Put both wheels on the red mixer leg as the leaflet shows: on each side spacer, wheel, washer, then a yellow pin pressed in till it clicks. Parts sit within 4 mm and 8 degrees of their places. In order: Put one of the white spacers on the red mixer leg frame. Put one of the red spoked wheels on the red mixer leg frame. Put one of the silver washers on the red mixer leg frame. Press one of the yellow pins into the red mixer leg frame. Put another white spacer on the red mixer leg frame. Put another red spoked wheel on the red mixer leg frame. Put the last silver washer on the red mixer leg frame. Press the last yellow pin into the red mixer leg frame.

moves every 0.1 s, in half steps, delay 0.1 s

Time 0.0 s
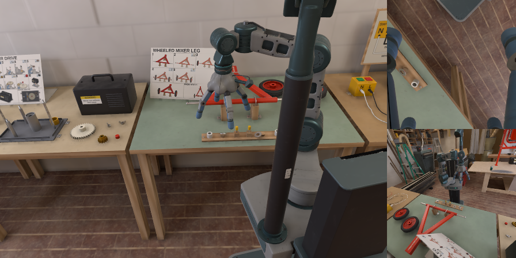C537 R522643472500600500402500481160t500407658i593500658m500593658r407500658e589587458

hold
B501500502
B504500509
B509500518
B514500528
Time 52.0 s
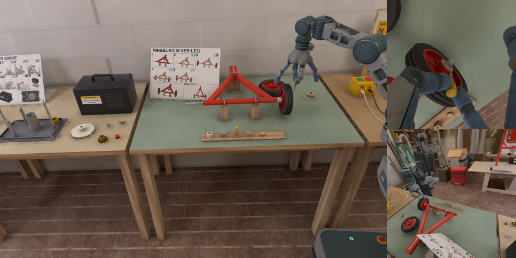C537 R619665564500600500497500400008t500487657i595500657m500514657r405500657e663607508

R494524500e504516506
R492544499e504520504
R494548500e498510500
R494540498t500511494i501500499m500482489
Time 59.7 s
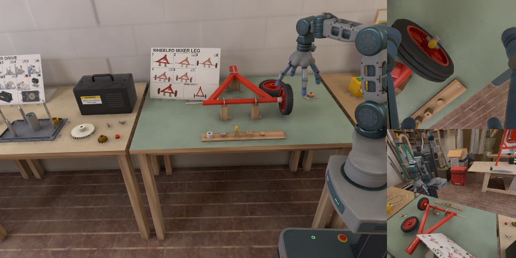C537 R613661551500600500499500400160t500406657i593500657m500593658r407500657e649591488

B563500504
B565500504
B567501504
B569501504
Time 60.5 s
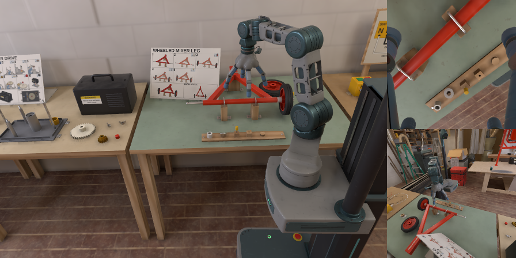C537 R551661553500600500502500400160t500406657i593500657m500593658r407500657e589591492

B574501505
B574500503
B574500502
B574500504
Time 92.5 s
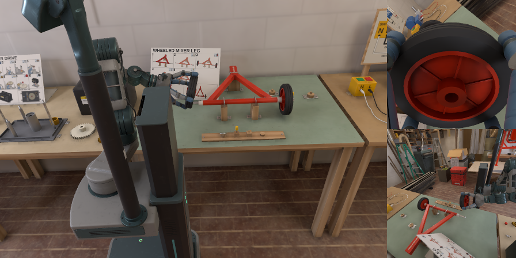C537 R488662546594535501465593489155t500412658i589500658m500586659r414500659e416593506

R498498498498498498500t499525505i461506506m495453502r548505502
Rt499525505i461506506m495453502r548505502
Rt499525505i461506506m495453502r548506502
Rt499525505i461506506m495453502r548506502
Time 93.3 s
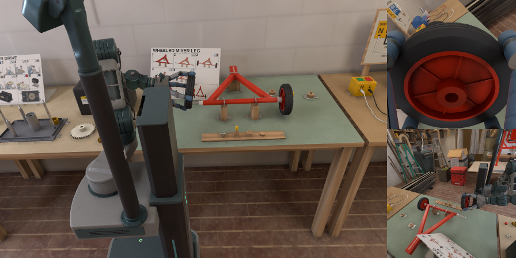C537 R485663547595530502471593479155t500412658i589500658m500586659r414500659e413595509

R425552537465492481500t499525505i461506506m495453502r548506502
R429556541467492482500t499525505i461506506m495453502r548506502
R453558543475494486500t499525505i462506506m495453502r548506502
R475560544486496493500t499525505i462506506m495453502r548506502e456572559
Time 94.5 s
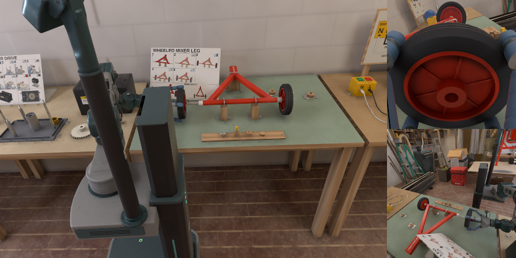C537 R474693568599516502487586451155t500412658i589500658m500586659r414500659e395631540

R536496499t499524505i463507506m494453502r548507502
R540496499t499524505i463507506m494453502r548507502
R540496499t499524505i463507506m494453502r548507502
R540498499t499524505i463507506m494453502r548507502
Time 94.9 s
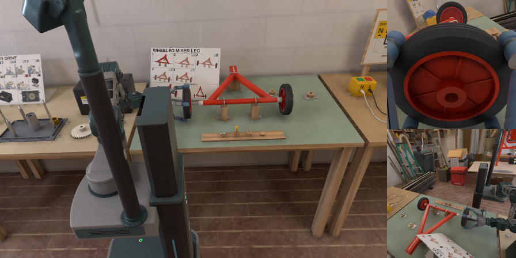C537 R482692568599516502487586452155t500412658i589500658m500586659r414500659e401631541

R540498497t499524505i463507506m494453502r548507502
R540498497t498524505i463507506m494453502r548507502
R526498498t498524505i463507506m494453502r548507502
Rt498524505i463507506m494453502r548507502
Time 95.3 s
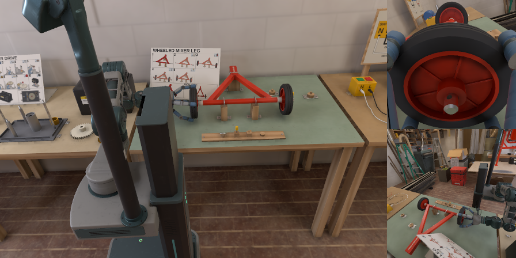C537 R490692567599516502487586452155t500412658i589500658m500586658r414500659e407630541

R504496498t498524505i463507506m494453502r548507502
Rt498524505i463507506m494453502r548507502
R504498498t498519505i474505506m496460504r541504504
Rt498517504i479504506m496464504r530504505
Rt499511504i494504503m496478505r511504504
Rt500502502i516502494m499494503r487502496
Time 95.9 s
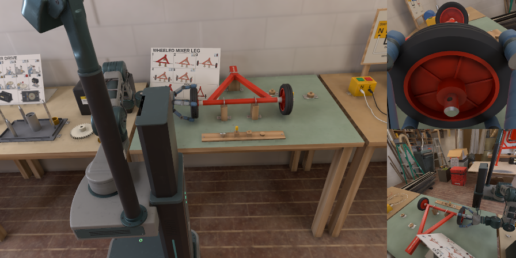C537 R490692568599516502487586452155t500411658i590500658m500586658r414500659e408631541

Rt500496500i524500488m500505500r466500483
R504500498t500496499m500506499r472500486
Ri515500490r482500489
Ri511500491r488500490
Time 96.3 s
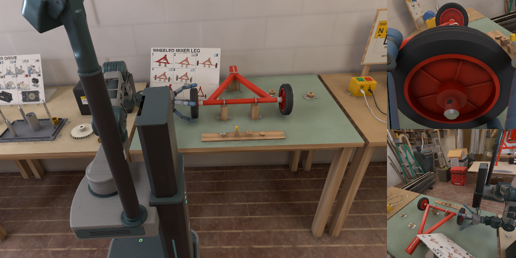C537 R491692567599516502487587452160t500407658i612500648m500593658r386500646e408630541

Ri510500492
R498500500i507500494
R486500501
R470500500
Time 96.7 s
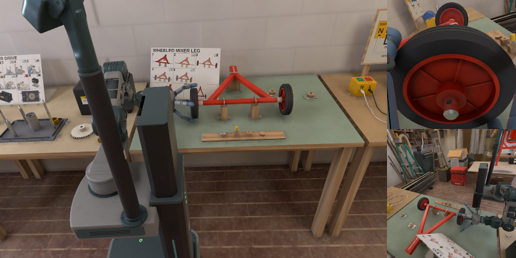C537 R490692567599516502487587452160t500407657i623500639m500594657r377500639e409631541

R458500501
R458500501
R472500500
hold
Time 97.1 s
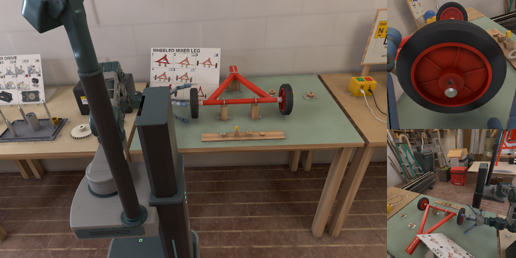C537 R482692568599516503487587452160t500407657i624500638m500594657r377500638e403631541

hold
hold
R490500499t500503500m500496500
R482494497502502500500t500513500m500488500
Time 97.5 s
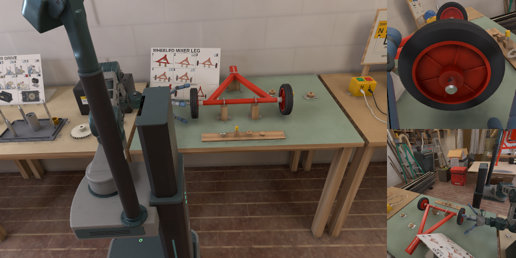C537 R482692568599516502487587452160t500407657i624500638m500593657r377500638e401631541

R481468489510508505500m500488500
R486436477518516507500t500512500m500489500
R496410466525524512500t500512500m500489500
R507398458529530514500t500512500m500489500
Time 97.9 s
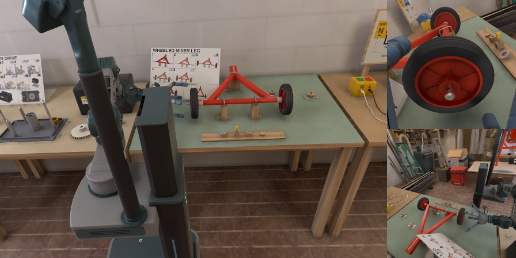C537 R478683564598520496480590461138t500422658i624500638m500579658r376500638e399624538

R522404451527528520500t500512500m500489500
R536418446524526526500t500512500m500489500
R554440442520522532500t500512500m500489500
R571462439517516539500t500512500m500489500
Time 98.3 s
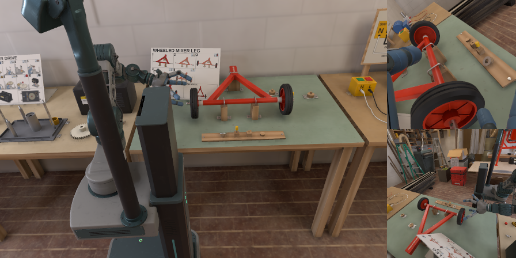C537 R483665553591538483460590484109t500438658i624500638m500566658r376500638e405604523

R585482436515510547500t500512500m500489500
R595498433512506551500t500512496m500489499
R595514437510502551500t500512486m500488499e588470414
R590528442510496551500t500511479m500488492e586480426
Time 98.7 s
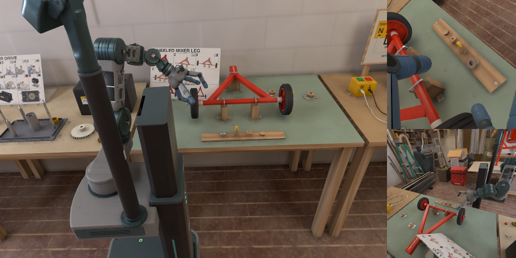C537 R501663539571568482431572496080t500454655i624500638m500553657r376500638e421592504

R580544450510488549500t500511476m500488485
R569562461509482547500t500504488m500486472
R558584472509474545500t500503494m500490480
R552596480509470541500t500503497i499500501m500495499r501500502
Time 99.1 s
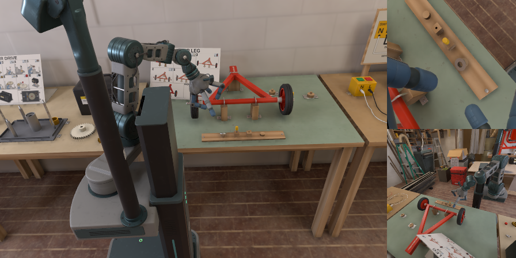C537 R517675530545589492411544491051t500466631i624500638m500536637r376500638e438590491

R541594483509470537500t500502497i500500499m500500496r499500500
R533582488508474531500t500502499i499500501m500496496r501500501
R523560494507482521500t500506495i495500504m500488486r504500504
R512538497505490512500t500501499i501500500m500501500r500500499e536516503
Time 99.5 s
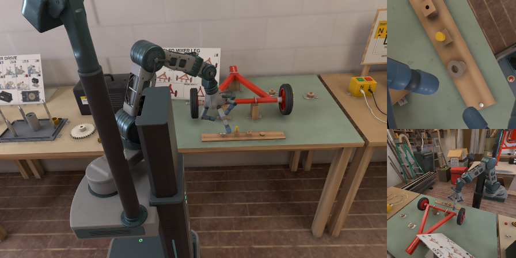C537 R524693527522597503406522475043t500469628i623500639m500531631r377500639e457593489

R504518498504494506500t500498500m500504498e514510505
R500506500t500497501m500506500e504504502
hold
hold
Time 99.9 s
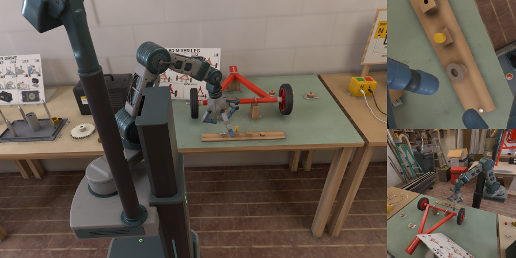C537 R525697527518598505406519471045t500468628i624500638m500532628r376500639e462595489

R500510502
R502520502
R504536500
R508548501
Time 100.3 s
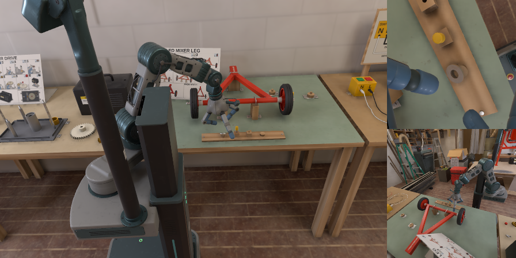C537 R526699527518598506406519472046t500468628i624500638m500533627r376500638e463596490

R508556501
R508558503
R504546500
R500532500
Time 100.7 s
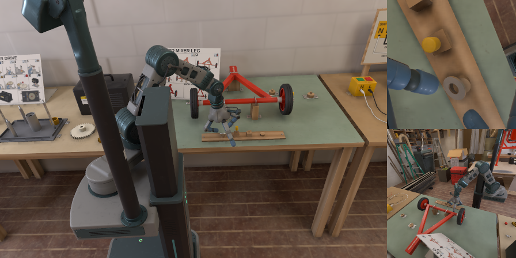C537 R527711527518598505406519472046t500468628i624500638m500533627r376500638e468600493

R498526498
R500524500
R500514500
hold
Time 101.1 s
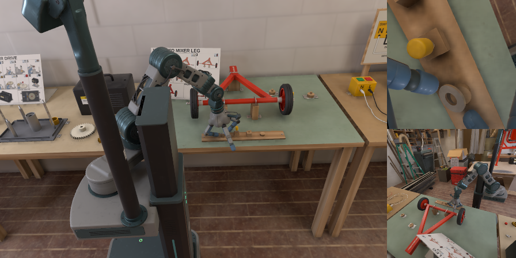C537 R527717527518598505406519472046t500468628i624500638m500533627r376500638e471603495

hold
hold
Rt500505499m500495500
R500500500
Rt500505499m500495500
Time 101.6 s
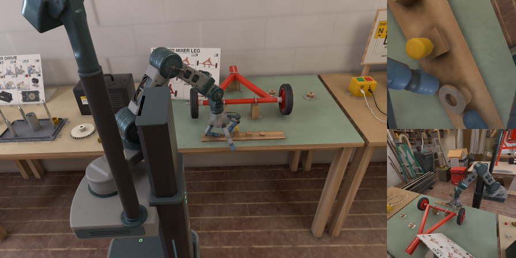C537 R527717527518598506406519472044t500469628i624500638m500532627r376500638e471603495

Rt500505500m500495500
Rt500505500m500495500
Rt500505500m500495500
Rt500505500m500495500
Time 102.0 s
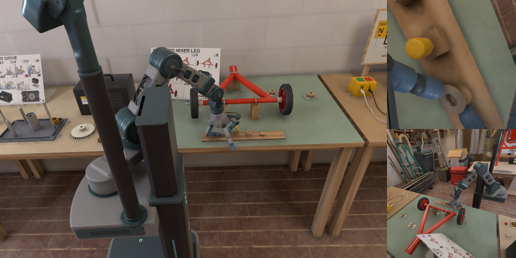C537 R527717527518598506406519472030t500476627i624500638m500525627r376500638e471603495

Rt500505500m500495500
Rt500505500m500495500
Rt500505500m500500499
Rt500500499m500499499
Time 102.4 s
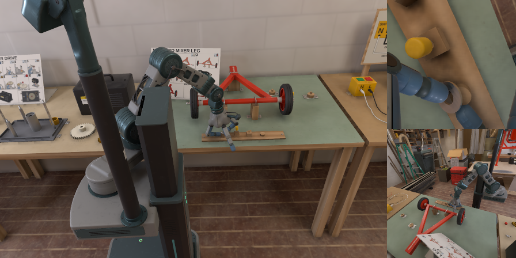C537 R527717527518598506406519472019t500482627i624500638m500520628r376500638e471603495

Rt500501498i499500501m500495496r501500501
Ri497500503m500495497r503500502
Ri496500504r504500503
Rt500501499i496500504m500496497r505500504
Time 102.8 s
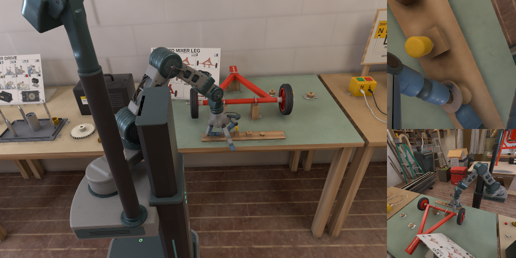C537 R527717527518598505406519472017t500484626i623500639m500520627r377500639e471603495

Rt500501499i496500503m500496497r506500505
Rt500502499i496500503m500495496r506500504
Ri496500503r507500505
Ri493500505m500494496r507500505
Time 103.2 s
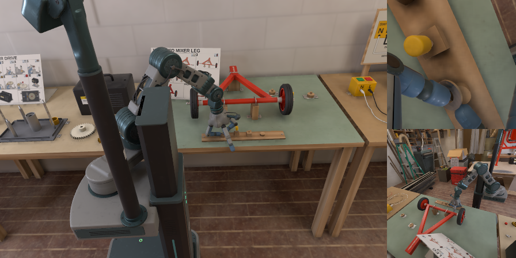C537 R527717527518598506406519472015t500485625i618500644m500519627r383500644e471603495

Rt500501500i493500505m500494496r505500504
Rt500502499i493500505m500493495r506500504
Ri493500504m500493495r507500505
Rt500502499i494500504m500492494
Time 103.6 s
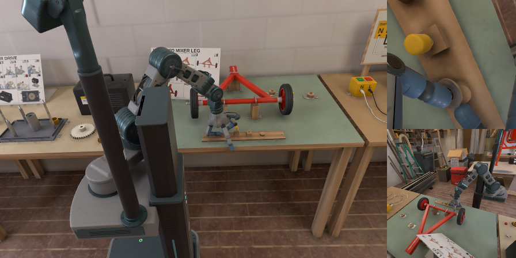C537 R527717527518598506406519472012t500487624i611500649m500518627r385500645e471603495

Rt500502499i495500503m500492494r507500505
Ri494500503m500491493r507500505
Rt500502500i496500502
Ri496500502m500491493r507500505
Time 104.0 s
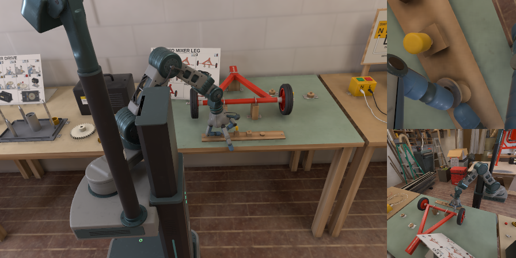C537 R526717527518598506406519472008t500490623i604500653m500517627r386500646e471603495

Ri496500502
Rt500501500m500491493
Rm500490493r507500505
hold
hold
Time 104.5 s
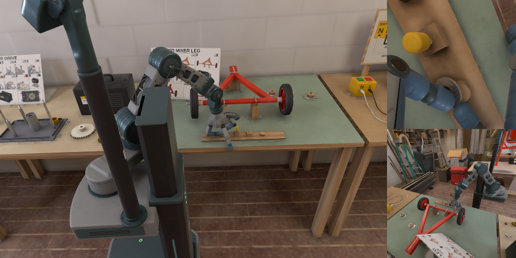C537 R526717527518598507406519472006t500491623i599500655m500516627r387500647e471603495

R510498499r505500503
R510488499r504500503
R510474499r505500503
R506448500498502496500r506500504
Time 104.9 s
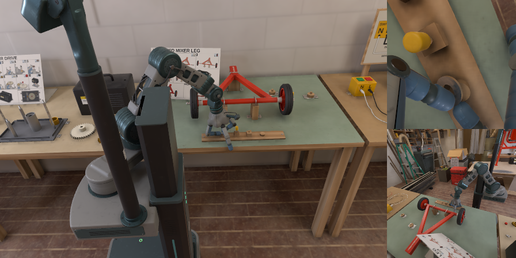C537 R526716527518598506406519472005t500491623i599500655m500516628r388500648e471603495

R496428504499504492500t500502500i499500500m500494496r503500502
R479410516500508478500t500503499m500497499r504500502
R468398526500516466500t500502504i526500482m500499506r483500487
R462392531499520458500t500502504
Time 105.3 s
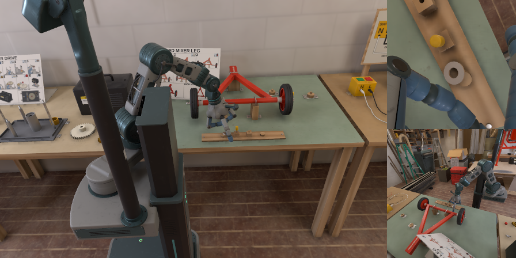C537 R526702528526596505407527476000t500492624i597500656m500508622r394500652e461596492

R466408528499518460500m500498503
R481450517t500502498i507500495m500497498r496500496
Ri499500501m500497498r501500501
Rt500502498i496500504r505500504
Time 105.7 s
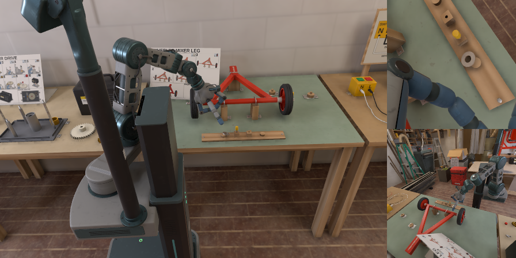C537 R520684534549587502414549486000t500493629i623500639m500508628r377500639e442591492

Ri493500506m500498498r507500505
Ri493500505
R502498498504506502500t500498499i496500503m500502499r502500502
R504496498508514507500t500488500i503500498m500513501r497500498
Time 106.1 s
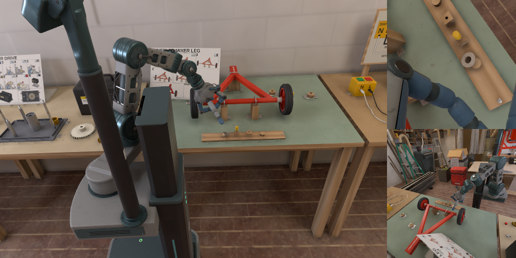C537 R520684534549587501414549486000t500493628i617500644m500508627r384500644e442591493

R510494497515530513500t500480501i508500494m500519500r493500494
R514494497525546520500t500481500i508500493m500521500r493500494
R519502487528560526500t500486500m500515500
R522514476526568530500
